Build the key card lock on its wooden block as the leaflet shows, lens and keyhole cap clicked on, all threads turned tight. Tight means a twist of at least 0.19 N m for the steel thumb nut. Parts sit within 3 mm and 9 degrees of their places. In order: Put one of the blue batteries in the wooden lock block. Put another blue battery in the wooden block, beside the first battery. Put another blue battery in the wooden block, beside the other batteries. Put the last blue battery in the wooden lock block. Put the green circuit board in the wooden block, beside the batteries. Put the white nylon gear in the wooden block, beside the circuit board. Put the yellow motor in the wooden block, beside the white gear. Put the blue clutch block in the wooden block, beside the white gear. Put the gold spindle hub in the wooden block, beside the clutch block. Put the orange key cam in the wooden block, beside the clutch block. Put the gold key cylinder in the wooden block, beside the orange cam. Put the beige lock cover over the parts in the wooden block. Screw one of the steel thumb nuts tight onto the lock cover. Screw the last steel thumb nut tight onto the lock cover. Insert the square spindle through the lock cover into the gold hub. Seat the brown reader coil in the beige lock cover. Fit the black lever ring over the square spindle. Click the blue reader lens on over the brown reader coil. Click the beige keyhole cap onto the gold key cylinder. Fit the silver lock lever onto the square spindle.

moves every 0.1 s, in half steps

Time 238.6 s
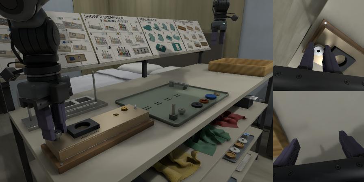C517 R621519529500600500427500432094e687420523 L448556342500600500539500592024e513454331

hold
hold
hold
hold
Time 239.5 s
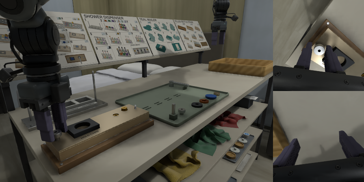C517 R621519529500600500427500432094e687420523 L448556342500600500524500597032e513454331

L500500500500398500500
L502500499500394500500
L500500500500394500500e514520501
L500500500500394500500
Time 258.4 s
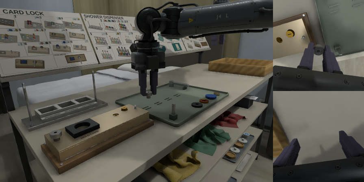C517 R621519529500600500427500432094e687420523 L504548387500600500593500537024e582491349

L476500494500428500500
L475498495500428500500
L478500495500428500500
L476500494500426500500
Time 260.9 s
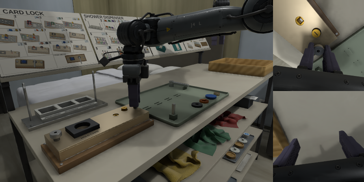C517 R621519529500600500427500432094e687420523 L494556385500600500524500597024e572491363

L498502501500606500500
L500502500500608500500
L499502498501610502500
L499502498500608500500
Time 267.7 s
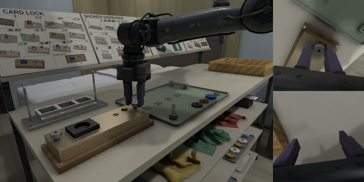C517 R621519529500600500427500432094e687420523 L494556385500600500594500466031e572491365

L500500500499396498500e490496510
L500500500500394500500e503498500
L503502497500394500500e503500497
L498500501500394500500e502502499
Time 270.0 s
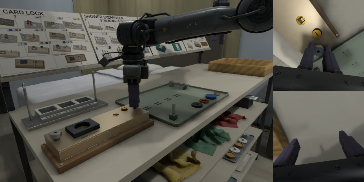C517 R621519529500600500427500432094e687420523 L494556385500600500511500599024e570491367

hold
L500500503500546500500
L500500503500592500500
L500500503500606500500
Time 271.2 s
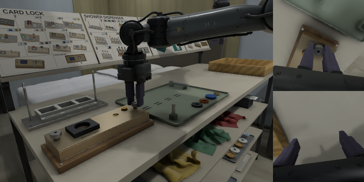C517 R621519529500600500427500432094e687420523 L494556386501600500586499450024e579492358

L494498499500606500500
L494498499500606500500
L493498501501606502500
L493498501501606502500
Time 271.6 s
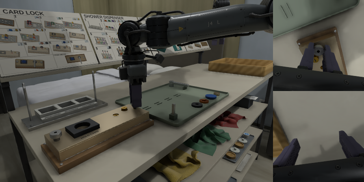C517 R621519529500600500427500432094e687420523 L495556385501600500522499402024e579492357

L494498502501606502500
L493498504501606502500
L493498504501606502500
L494498505501606502500
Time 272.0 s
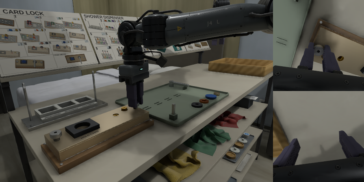C517 R621519529500600500427500432094e687420523 L494556385501600499435500424024e578492357

L494498505501606502500e475498498
L494498505501608502500e470498499
L495498507501606502500
L495498507501606502500
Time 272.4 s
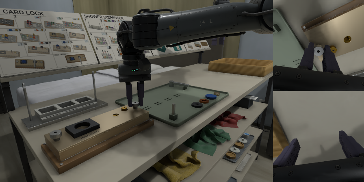C517 R621519529500600500427500432094e687420523 L494556385500600499401500486024e573492356

L495498507501606502500
L498498507500606500500
L498498507500606500500e478496495
L498498507500606500500e494498499
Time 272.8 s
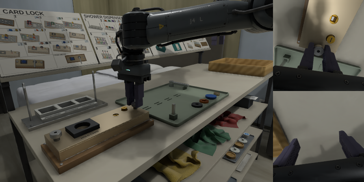C517 R621519529500600500427500432094e687420523 L494556385500600499422500563024e567491354

L499498506502606499500e501500504
L499498506502608499500e501500507
L501498504502606499500e502502509
L501498504502606499500e502502509
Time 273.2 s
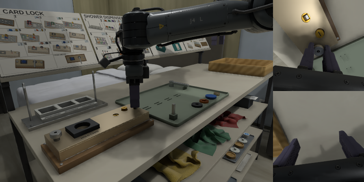C517 R621519529500600500427500432094e687420523 L494556385500600500494500600024e567491354

L501498504502606499500e502502509
L500498503500606500500e502500509
L501498502500598500500e498500510
L501498502500560500500
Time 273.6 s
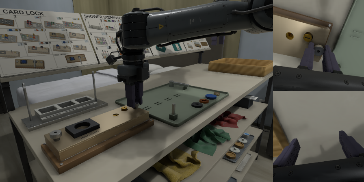C517 R621519529500600500427500432094e687420523 L494556386500600500571500570024e567491354

L500498500500520500500
hold
hold
L500498500499498498510
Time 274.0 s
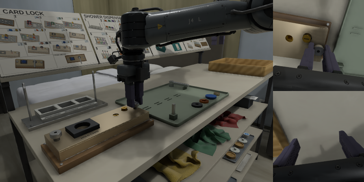C517 R621519529500600500427500432094e687420523 L494556386500600500574500568024e566491354

L500498500500498500508
L500498500500500500500
hold
hold
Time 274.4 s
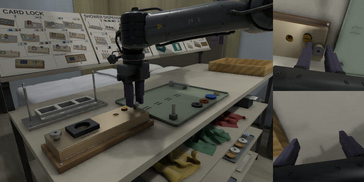C517 R621519529500600500427500432094e687420523 L494556386500600500574500568032e566491355

hold
L500502500500492500500
L500500500500454500500
L500500500500414500500
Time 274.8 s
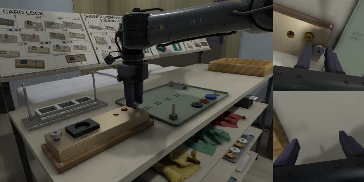C517 R621519529500600500427500432094e687420523 L494556386500600500555500584032e567491355

L501500502500396500500
L500500500500394500500
L500500500501394502500
L500500500500394503500
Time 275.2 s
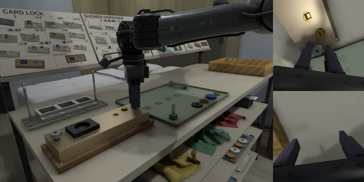C517 R621519529500600500427500432094e687420523 L494556386500600500485500599032e574492357

L500500500498396501500
L500500500500396500500
L500498500500394500500
L500500500500394500500
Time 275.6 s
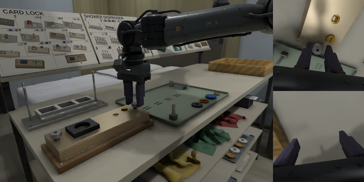C517 R621519529500600500427500432094e687420523 L494556386500600500412500548032e578492357

L500500500500394500500
L500500500500394500500
L500500500498396501500
L500500500498396501500
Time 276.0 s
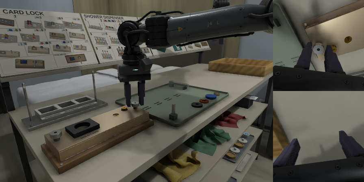C517 R621519529500600500427500432094e687420523 L494556386500600500405500469032e579492357

L499500498500394500500
L500500500500394500500
L500500500500396500500
L500500500500394500500
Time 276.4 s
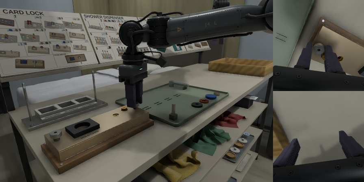C517 R621519529500600500427500432094e687420523 L494556385500600500450500414032e579492358

L498500501500394500500e483498514
L498500501500394500500
L500500500500396500500
L502500499500396500500
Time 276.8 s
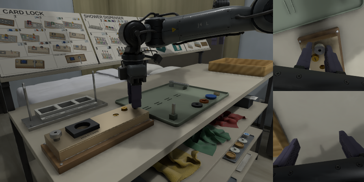C517 R621519529500600500427500432094e687420523 L494556386500600500539500408032e576492361

L500500500499394498500
L498500501499394498500
L498500501500396500500
L500500500500394500500e488498520
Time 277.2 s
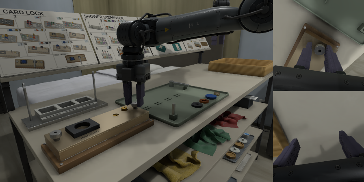C517 R621519529500600500427500432094e687420523 L494556386500600500594500466032e571491366

L503500500500394500500e494500505
L500500497500394500500e499500498
L500500500500394500500e500500497
L500500500500394500500e500498497
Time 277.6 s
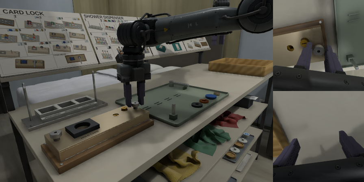C517 R621519529500600500427500432094e687420523 L494556386500600500589500546032e571491366

L500500500500394500500e502500499
L500500500500394500500e502500499
L500500500500394500500e501500502
L500500500500402500500e498498504
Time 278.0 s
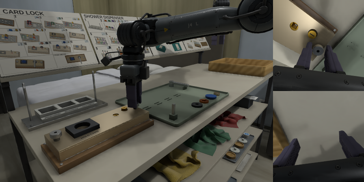C517 R621519529500600500427500432094e687420523 L494556385500600500528500596032e571491366

L498500501500440500500
L498500501500480500500
L500500500
L502500499500500500483
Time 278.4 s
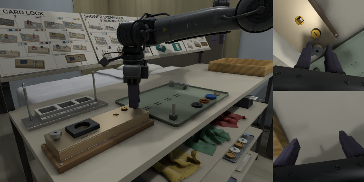C517 R621519529500600500427500432094e687420523 L494556386500600500511500599032e570491367

hold
hold
hold
hold
hold
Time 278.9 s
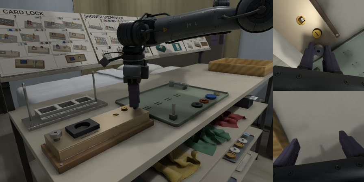C517 R621519529500600500427500432094e687420523 L494556385500600500511500599024e570491367

hold
hold
L500500503500546500500
L500500503500592500500
L500500503500606500500
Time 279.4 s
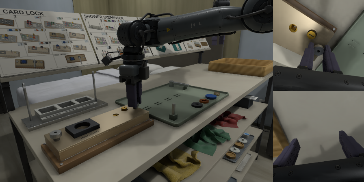C517 R621519529500600500427500432094e687420523 L494556385500600500552500585024e572491365

L500500503500608500500
L500500503500608500500
L498500501500606500500
L498500501500606500500
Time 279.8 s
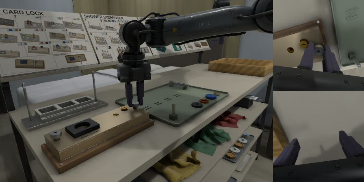C517 R621519529500600500427500432094e687420523 L494556386500600500598500519024e576492360

L497500500500606500500
L497500500500606500500
L497500500498606501500
L496500501498606501500
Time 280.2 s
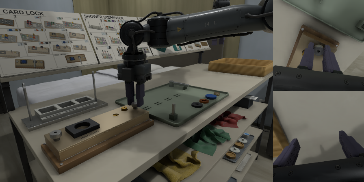C517 R621519529500600500427500432094e687420523 L494556386500600500586499449024e579492358

L494500499500606500500
L494500499500606500500
L493500501500606500500
L493500501501604502500
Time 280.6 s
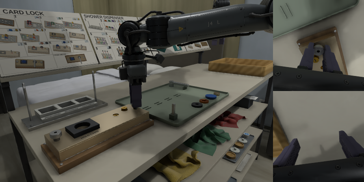C517 R621519529500600500427500432094e687420523 L495556385501600500521499402024e579492357

L493500504501604502500
L493498504500606503500
L493498504500606503500
L494498505501606502500
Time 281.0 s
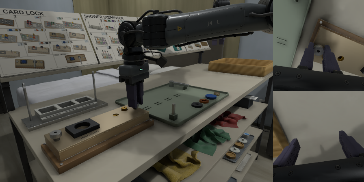C517 R621519529500600500427500432094e687420523 L494556385500600499435500424024e578492357

L494498505501606502500e473500499
L494498505501606502500e469498497
L495498507501606502500e472498495
L495498507500606500500e471498493
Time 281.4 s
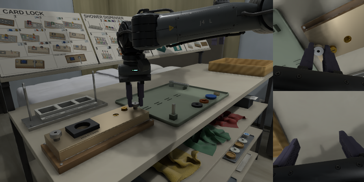C517 R621519529500600500427500432094e687420523 L494556385500600500400500496024e573491356

L495498507500604500500e468498493
L496498508501606502500e468496490
L498498507503608500500e479498494
L498498504502608499500e490500500
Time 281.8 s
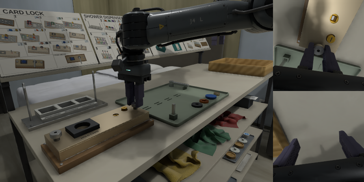C517 R621519529500600500427500432094e687420523 L494556385500600500429500570024e567491354

L498498504500606500500e500500503
L497498503500608500500e503502503
L497498503501610502500e500500500
L497498503501608502500e500500500
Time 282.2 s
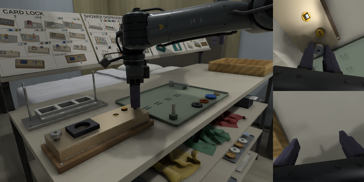C517 R621519529500600500427500432094e687420523 L494556385500600500503500600025e567491355

L498500504500608500500e501500502
L498500504500610500500e498498501
L500500503502600499500e496498501
L501500502500562500500
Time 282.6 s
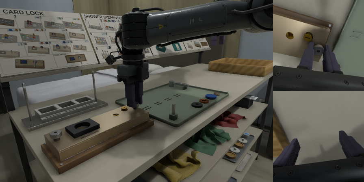C517 R621519529500600500427500432094e687420523 L494556386500600500570500571024e567491355

L500500500500522500500
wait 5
L500500497500500500500
hold
hold
